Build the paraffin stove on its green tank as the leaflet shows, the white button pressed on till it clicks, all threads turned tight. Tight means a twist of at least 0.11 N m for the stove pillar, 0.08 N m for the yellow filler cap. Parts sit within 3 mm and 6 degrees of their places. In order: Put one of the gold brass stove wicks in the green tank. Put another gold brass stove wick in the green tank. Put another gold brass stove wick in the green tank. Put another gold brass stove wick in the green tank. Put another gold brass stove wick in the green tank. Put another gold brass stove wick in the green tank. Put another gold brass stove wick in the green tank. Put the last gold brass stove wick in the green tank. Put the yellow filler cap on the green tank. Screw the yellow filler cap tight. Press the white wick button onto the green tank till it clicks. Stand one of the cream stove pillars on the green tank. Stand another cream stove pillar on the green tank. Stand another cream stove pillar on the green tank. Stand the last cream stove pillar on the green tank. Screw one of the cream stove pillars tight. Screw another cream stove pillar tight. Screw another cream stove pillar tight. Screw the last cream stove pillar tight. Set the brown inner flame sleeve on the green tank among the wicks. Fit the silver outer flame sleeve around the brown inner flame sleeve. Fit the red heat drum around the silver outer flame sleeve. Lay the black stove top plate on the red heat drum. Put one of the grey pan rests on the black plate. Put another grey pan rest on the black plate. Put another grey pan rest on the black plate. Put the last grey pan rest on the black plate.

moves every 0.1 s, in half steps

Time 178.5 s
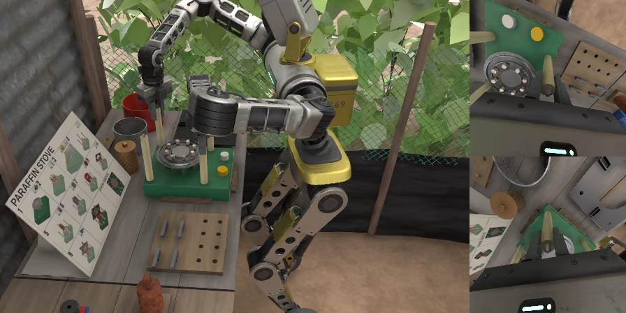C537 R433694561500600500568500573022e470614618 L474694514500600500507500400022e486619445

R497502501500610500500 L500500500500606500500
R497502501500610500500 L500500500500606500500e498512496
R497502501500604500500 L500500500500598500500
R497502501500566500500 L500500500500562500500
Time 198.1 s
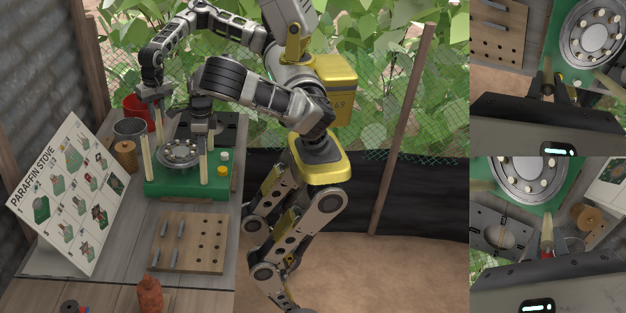C537 R433694561500600500419500441022e467627623 L473694514500600500504500600022e491603454

R498500499500602500500 L500500500498604499500
R498500499500602500500e500486496 L500500500498604499500e491520488
R498500499500602500500 L501500498500604500500
R498500499500602500500 L501500498498604499500
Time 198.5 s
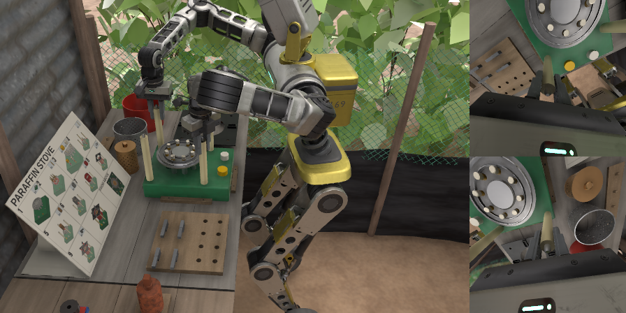C537 R433694561500600500403500523022e468625623 L473694514500600500579500561022e489608450

R498500499500604500500 L500500500498604499500e495518490
R498500499500604500500 L500500500500604500500
R498500499500602500500e501486494 L500500500499604502500
R498500499500602500500 L500500500499604502500
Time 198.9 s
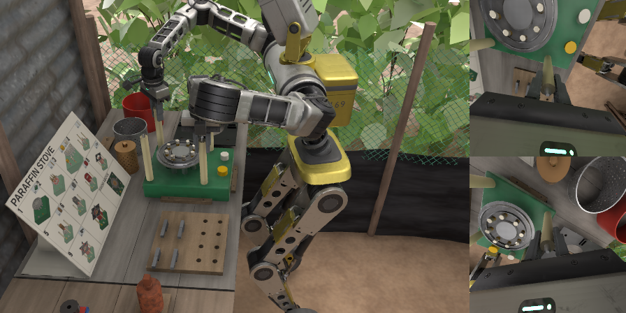C537 R433694561500600500446500584022e468623622 L473694514500600500599500488022e487613448

R498500499500602500500 L500500500499604502500
R497500501500602500500 L498500499499604502500e499512494
R497500501500604500500e502484492 L498500499500604500500
R497500501500604500500 L498500499499604502500
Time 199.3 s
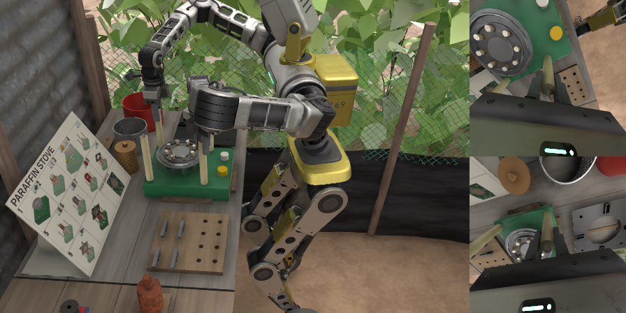C537 R433694561500600500510500600022e468620621 L473694514500600500570500428022e487616447

R497500501500602500500 L500500500499604502500
R497500501500602500500 L500500500500604500500
R497500501500604500500 L500500500500604500500e499512494
R497500501500604500500e505478489 L500500500500604500500
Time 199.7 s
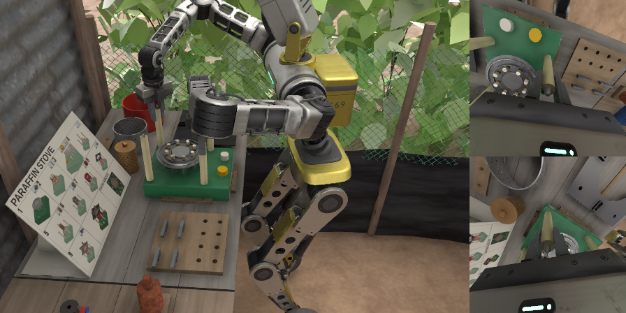C537 R433694561500600500582500557022e469617620 L474694514500600500490500401022e486620445

R497500501500596500500 L500500500500596500500
R497500501500560500500 L500500500500560500500
R499500502500522500500 L500500500500522500500
hold
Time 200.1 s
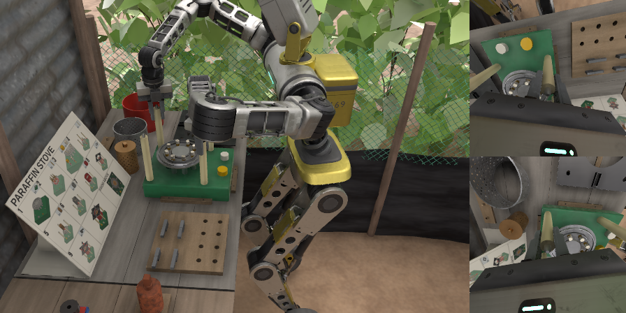C537 R433694561500600500597500524022e470614618 L473694514500600500455500411022e486622445

hold
R497500501500500500512 L500500500500500500512
hold
hold
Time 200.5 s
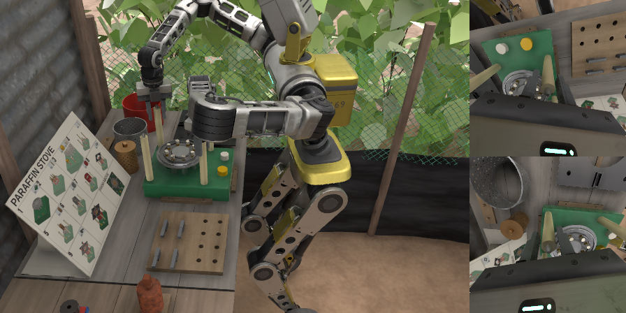C537 R432694561500600500597500524034e469614618 L473694514500600500455500411034e486622445

hold
R502500501500492500500 L500500500500492500500
R502500501500456500500 L500500500500456500500
R500500500500418500500 L500500500500418500500e502486504
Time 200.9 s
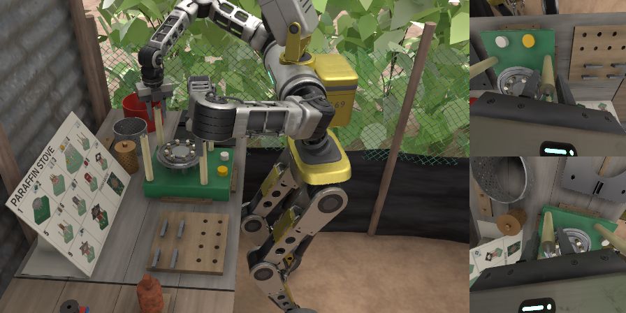C537 R433694561500600500589500545034e469615619 L473694514500600500476500403034e486622445

R500500500500402500500 L500500500500400500500
R500500500500398500500 L499500502500398500500
R501500498500398500500 L500500500500396500500e503482507
R500500500500398500500 L500500500502396501500
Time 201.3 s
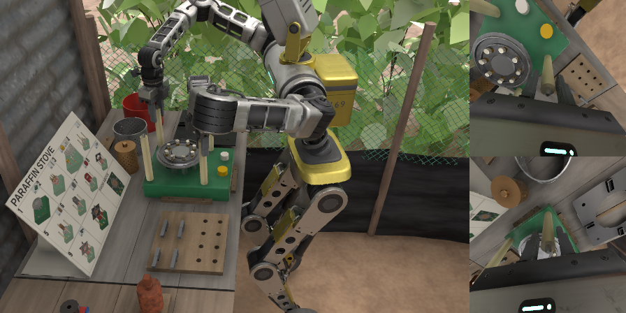C537 R433694561500600500534500594034e469619621 L473694514500600500550500413034e486618446

R500500500500398500500 L500500500502396501500
R500502500500398500500e498510503 L500500500500396500500e505482508
R500500500500398500500 L500500500500396500500
R500500500500396500500 L500500500500396500500
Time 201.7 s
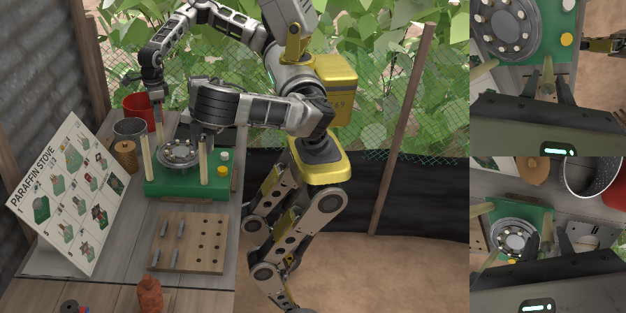C537 R433694561500600500460500592034e468621622 L473694514499600500596500473034e487614447

R500500500500396500500 L500500500500396500500e504480509
R500500500500398500500 L498500499500396500500
R500500500498398499500 L500500500500396500500
R500500500500398500500e500508504 L500500500500396500500e506476513
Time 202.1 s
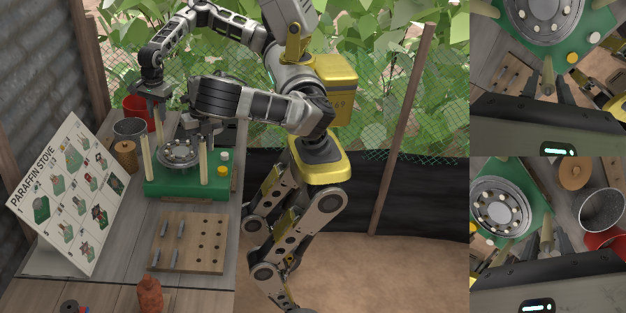C537 R433694561501600500411500546034e468625623 L473694514500600499592500540034e488611449

R500500500500398500500 L500500500500396500500
R500500500500398500500 L500500500500396500500
R500500500500398500500 L500500500502396501500
R500500500500398500500e499504502 L500500500500396500500e509474515
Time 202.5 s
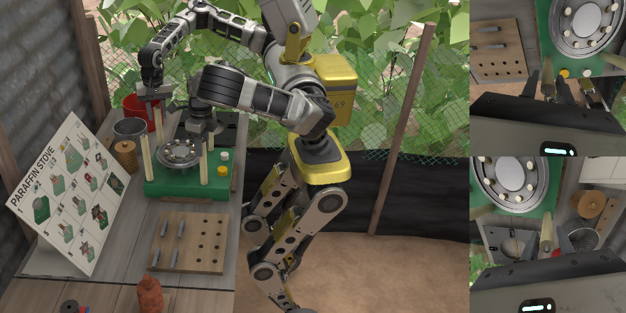C537 R433694561500600500407500463034e467627623 L473694514500600500528500596034e489606452

R500500500500396500500 L502500501500396500500
R500500500500396500500 L500498500500396500500
R500500500500398500500 L500500500500398500500
R500500500500398500500 L500500500500398500500e511470523
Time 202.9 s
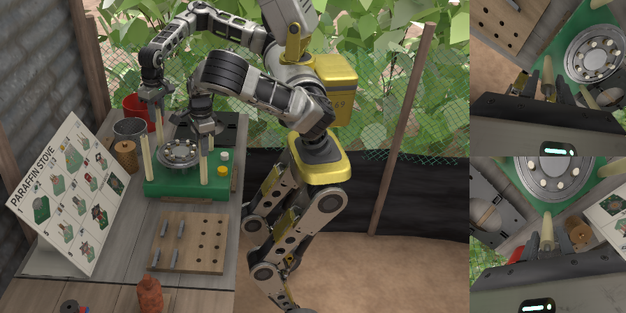C537 R433694561500600500459500409034e467629624 L473694514500600500453500588034e491600456

R500500500500398500500 L500500500500396500500
R500500500500398500500e498506499 L500500500500396500500
R500500500500398500500 L500500500500396500500
R500500500500404500500 L500500500500404500500
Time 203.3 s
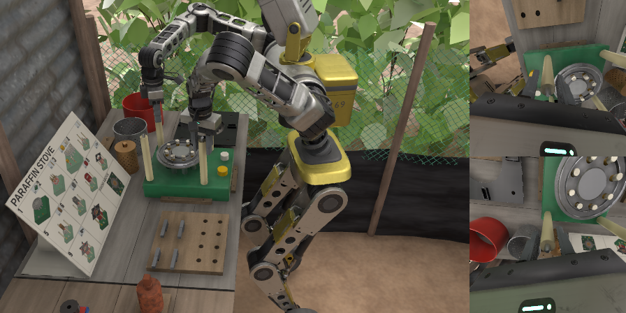C537 R433694561499600500533500405034e467630624 L473694514500600500405500530034e494594462

R500500500500440500500 L500500500500440500500
R500500500501478498500 L500500500500478500500
hold
R500500500500500500481 L500500500500500500481
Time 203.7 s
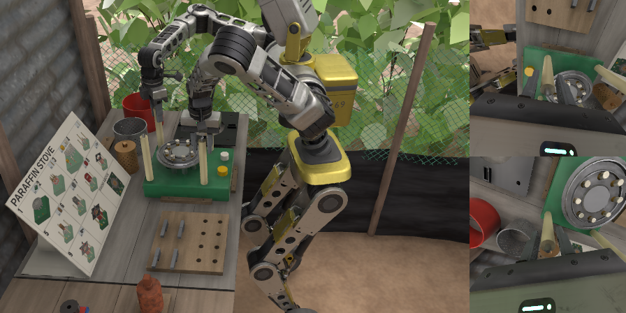C537 R433694561500600500549500413034e467631624 L473694514500600500401500513034e496592464

hold
R500500500
hold
R500500500500508500500 L500500500500508500500
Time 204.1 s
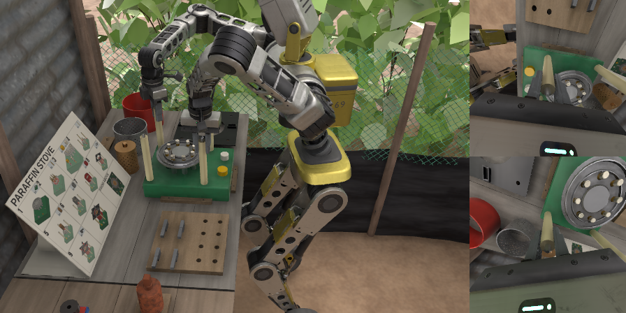C537 R433694561500600500549500413022e467631624 L473694514500600500401500513022e496592464

R500500500500544500500e501490498 L500500500500544500500
R500500500500582500500 L500500500500582500504
R500500500500598500500 L500500500500600500500
R500500500500602500500 L500500500500604500500
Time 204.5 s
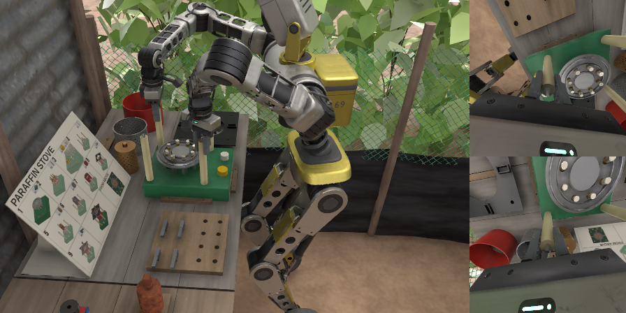C537 R433694561500600500501500400022e467630624 L473694514500600500419500559022e493596460

R500500500500602500500e501490498 L500500500500604500500
R500500500500602500500 L500500500500604500500
R500500500500602500500 L500500500500604500500
R500500500500602500500 L500500500500604500500e493522484
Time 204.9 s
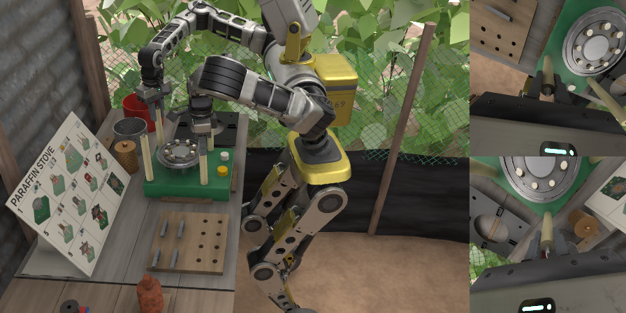C537 R433694561500600500425500434022e467628624 L473694514500600500494500600022e490603454

R500500500500604500500e500488493 L500500500500604500500
R500500500500604500500 L500500500500604500500
R498500499500602500500 L501500498500604500500
R498500499500602500500 L500500500500604500500
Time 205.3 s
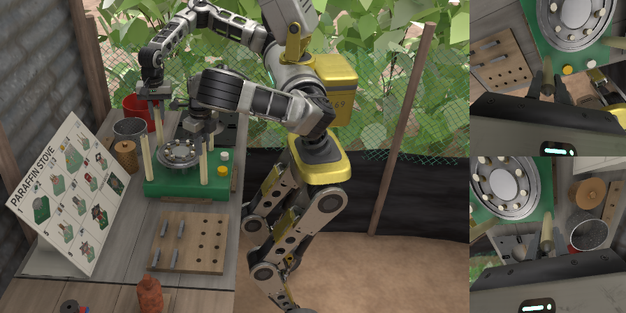C537 R433694561500600500400500495022e467626623 L473694514500600500558500581022e489608451

R498500499500602500500e501486494 L500500500499604502500
R498500499500602500500 L500500500499604502500e495516492
R498500499500604500500 L500500500500604500500
R498500499500604500500 L500500500500604500500
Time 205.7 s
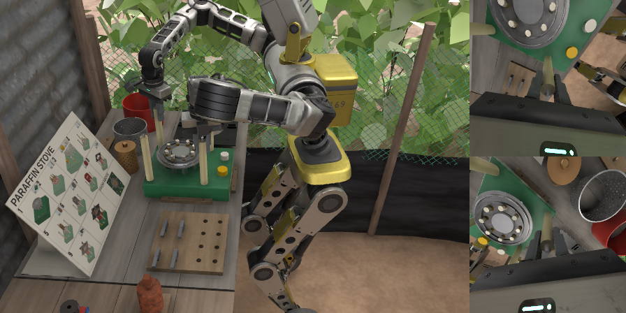C537 R433694561500600500431500572022e468623622 L473694514500600500600500508022e487612449

R498500499500602500500 L501500498499604502500e498514492
R498500499500602500500 L498500499499604502500
R498500499500602500500 L498500499500604500500
R497500501500604500500e502484492 L498500499500604500500e497514493
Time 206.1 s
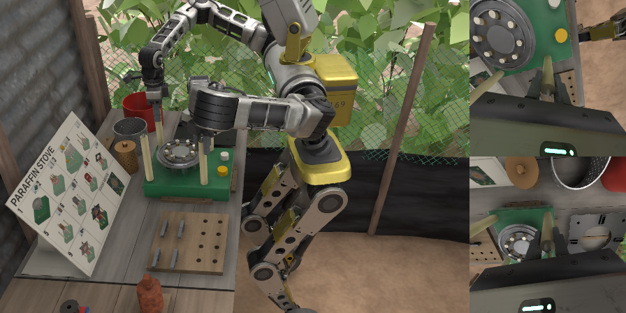C537 R433695561500600500500500600022e468621622 L473695514500600500576500436022e487617447

R497500501500604500500 L500500500499604502500
R497500501500602500500 L500500500499604502500
R497500501500602500500 L498500499500604500500
R497500501500604500500 L498500499500604500500e499510494
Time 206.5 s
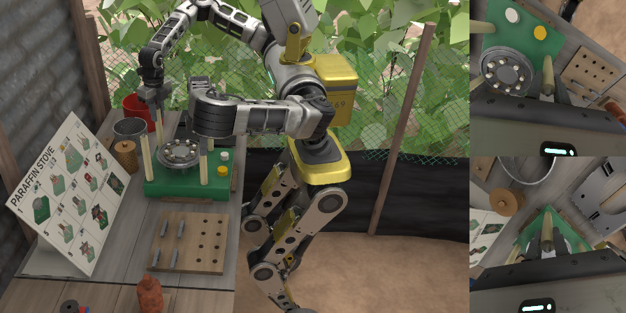C537 R433695561500600500569500572022e469618620 L474695514500600500510500400022e486620445

R497500501500604500500 L500500500500604500500
R498500499500598500500e505480489 L500500500500598500500
R499500497500562500504 L502500501500564500500
R499500497500524500500 L500500500
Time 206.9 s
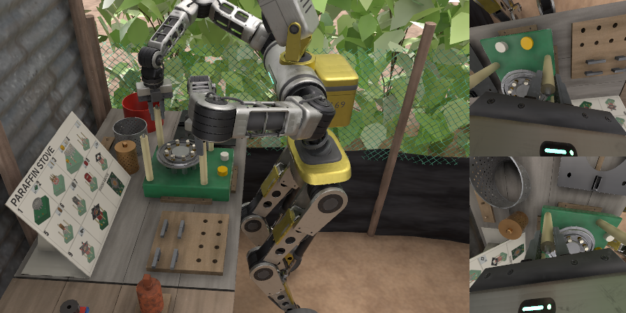C537 R433695562500600500597500526023e469615618 L473695514500600500456500410022e485622445

hold
hold
hold
hold
R498500499500502500512 L500500500500502500512
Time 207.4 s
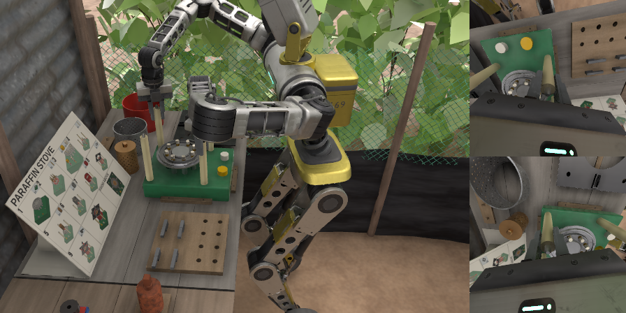C537 R433695561500600500597500524034e469615618 L473695514500600500456500410022e486622445

hold
R501500498500500500500
hold
hold
hold
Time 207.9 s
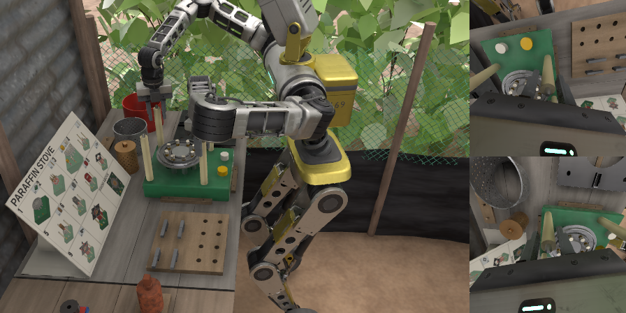C537 R433695561500600500597500524034e469615618 L473695514500600500455500411034e485622445

R500490500500480500500 L500488500500482500500
R500478500500458500500 L500476500500458500500
R499466502500436500500 L500462500502434501500e513470498
R501456503500418500500 L500454500502416501500e516460501
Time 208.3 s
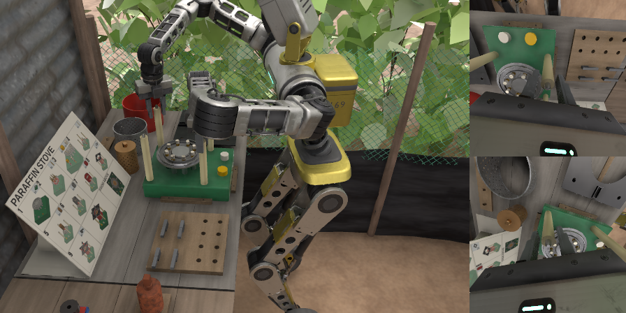C537 R433691561500600500590500544034e470614619 L473691514500600500475500403034e487619445

R500448500500406500500 L500446500500406500500e520454503
R500448500500400500500 L500446500501402498500e520460503
R500452500500408500500 L498452499501410498500e520464503
R502460501500416500500 L495462497500420500500e518468502
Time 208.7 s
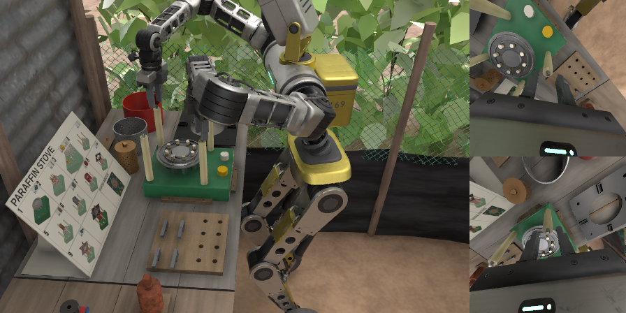C537 R433679561500600500534500594034e471613622 L473678514500600501550501413034e491610445

R509472505501416498500 L486474492500416500500e515474502
R519482512501412498500 L476486485500408500500e514478499
R527492517500406500500 L468494480500402500500e514482499
R534498521500400500500 L463498477500398500500e512486500
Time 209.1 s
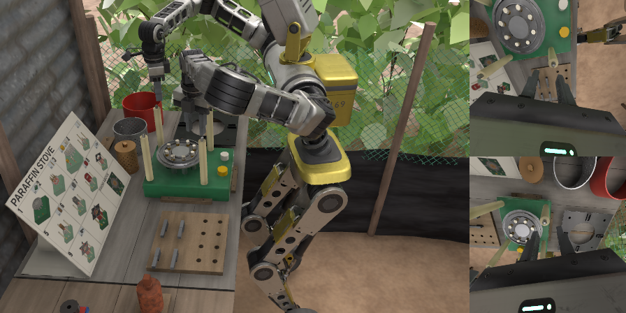C537 R436675563500600500469500595034e473614626 L469675511500600500593500463034e494605445

R536500525500398500500 L461500476500394500500e511484502
R536500522500396500500 L462500474500394500500
R536500522500396500500 L461500476500396500500
R536500522501396498500 L461500476500396500500
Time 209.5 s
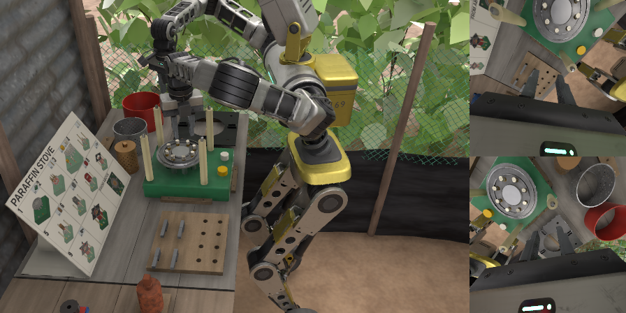C537 R443675568499600500416499554034e476618633 L461675506500600500595500531034e496602446

R536502522501396498500e517512529 L463500480499396502500e505482515
R536502522500396500500e518508528 L464500485499396502500e503478523
R536500515500396500500 L464500494500394500500e497480528
R534500509501396498500 L463500499500394500500e493484534
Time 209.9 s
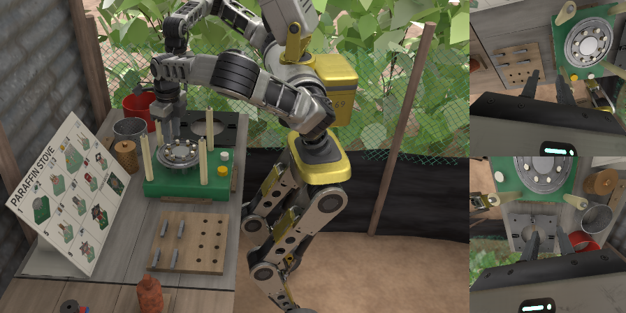C537 R452675573499600500405499470034e480620639 L452675502500600500536500593034e496598450

R534500502501398498500 L462502505500396500500e487494529
R535500496498398499500 L465500511500396500500e483502527
R535500489498396499500 L465500519500394500500e477510526
R534500483501396498500 L465500526500394500500e477508533
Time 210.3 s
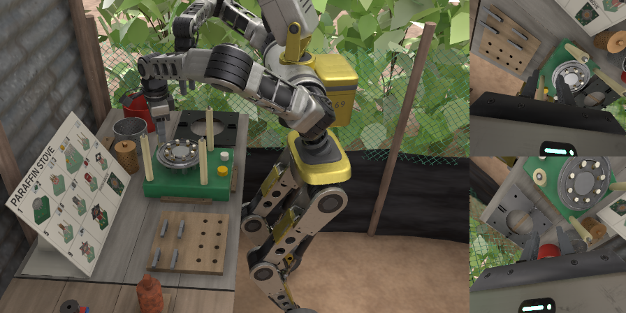C537 R460675572500600500452499412034e481623641 L444675505501600500459500591034e493598456

R532500478500396500500 L466500528499396502500e477508537
R532500475500396500500 L465500530499396502500e478508540
R533500473500396500500 L465500530500394500500e479512539
R534500472500396500500 L466500528500396500500e479512539
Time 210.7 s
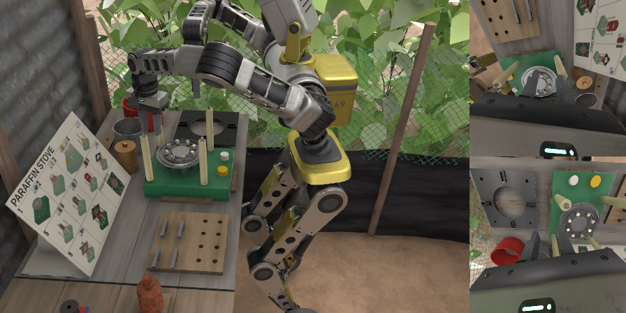C537 R467675567500600500528500404034e478623638 L437675511501600500407501536034e488600465

R534500472500398500500 L469502528500402500500
R531500472500398500500 L471500524502412501500
R529500476500404500500 L478500517500434500500
R528500477501416498500e484502476 L485500512500454500500
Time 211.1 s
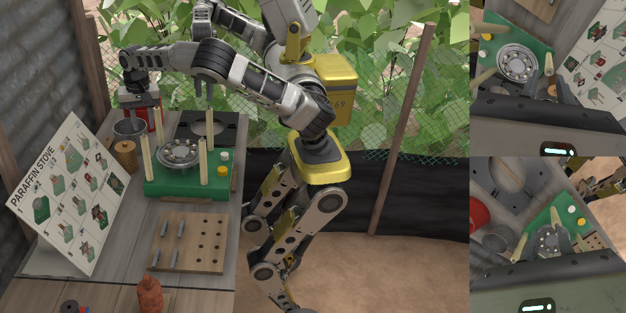C537 R474675561499600500586500449034e473625633 L431675516501600500404501473034e485602473

R522500483501436498500e488498481 L493500507500476500500
R515500488500456500500e491502488
R506500494500476500500e496500495
hold
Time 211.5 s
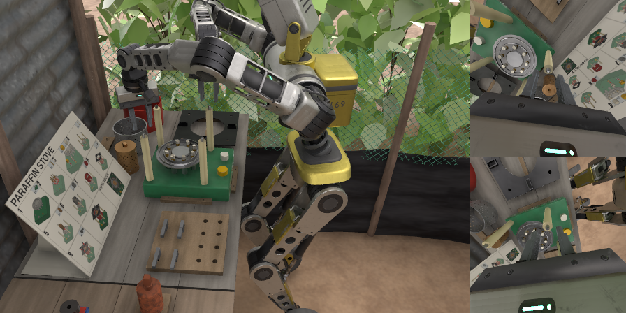C537 R477675558500600500599500483034e471625630 L430675517501600500407501463034e485602475

hold
hold
hold
R501524498 L498524499
R501550498 L498550499499500502500
